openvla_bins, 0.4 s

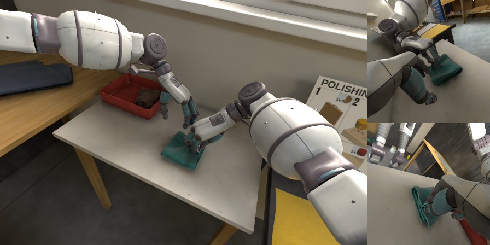R 43 87 623, -34 60 73, -89 4 -45, 0, tips 22 47 154, 30 66 156, 6 62 153. L -30 -12 660, -7 80 60, -88 -33 34, 70, tips 21 -13 154, 29 -103 155, 6 -103 155. Base. Camera 514, 11 -73 -68

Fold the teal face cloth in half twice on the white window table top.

127 129 129 128 128 128 0 128 128 128 128 128 128 128 128 128 128 128 128 128 128 128 150 128 128 128 128 128 128 128 128 128 128 128 128
